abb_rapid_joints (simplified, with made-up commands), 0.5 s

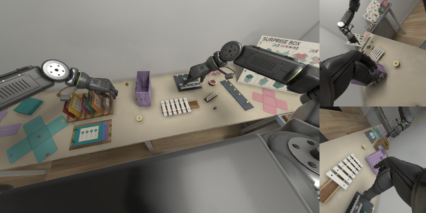R joints 70 74 -77 109 111 -58 -69, 462 -264 997, 21 0 -98, 1 100 1, 60, tips 12 -10 103, 13 88 104, 5 36 63, -8 34 56, -18 33 50. L joints 85 61 -94 108 122 -53 -68, 452 148 1005, 10 -14 -99, 16 98 -12, 11, tips 12 -27 104, 20 -52 105, 5 -51 105, -8 -34 55, -18 -33 50. Torso joints 767. Base. Head -12 60. Camera 119 -17 1420, 49 -10 -87, -20 -98 0
T_ROB_R: MoveAbsJ [70.5,74.1,-76.9,108.6,111.4,-57.9,-68.6], v10, fine, tool0;
T_ROB_R: g_MoveTo 59.7;
T_ROB_R: Set_thumb [12.3,-10.3,103.2];
T_ROB_R: Set_index [12.9,87.6,104.3];
T_ROB_R: Set_middle [5.1,36.4,62.6];
T_ROB_R: Set_ring [-8.2,33.5,55.5];
T_ROB_R: Set_little [-17.7,32.9,50.1];
T_ROB_L: MoveAbsJ [85.0,60.7,-94.3,108.3,121.7,-53.1,-68.1], v10, fine, tool0;
T_ROB_L: g_MoveTo 11.5;
T_ROB_L: Set_thumb [12.3,-27.3,104.2];
T_ROB_L: Set_index [19.6,-51.5,105.4];
T_ROB_L: Set_middle [5.4,-51.1,105.2];
T_ROB_L: Set_ring [-8.3,-33.5,55.4];
T_ROB_L: Set_little [-18.0,-33.0,49.9];
Set_torso [766.8];
Set_base [0.0,0.0,0.0];
Set_head [-11.7,60.0];

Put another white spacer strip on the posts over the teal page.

T_ROB_R: MoveAbsJ [70.4,74.2,-76.9,108.5,111.6,-57.9,-68.8], v30, fine, tool0;
T_ROB_R: g_MoveTo 59.6;
T_ROB_R: Set_thumb [12.3,-10.5,103.5];
T_ROB_R: Set_index [12.7,89.5,104.2];
T_ROB_R: Set_middle [5.0,36.8,63.1];
T_ROB_R: Set_little [-17.5,33.0,50.1];
T_ROB_L: MoveAbsJ [85.1,60.6,-94.4,108.4,121.6,-53.0,-67.9], v30, fine, tool0;
T_ROB_L: g_MoveTo 11.6;
T_ROB_L: Set_thumb [12.3,-27.4,104.2];
T_ROB_L: Set_index [19.6,-51.6,105.4];
T_ROB_L: Set_middle [5.4,-51.2,105.2];
T_ROB_L: Set_ring [-8.3,-33.4,55.4];
T_ROB_L: Set_little [-17.4,-33.1,49.2];
Set_base [1.0,-14.1,0.0];
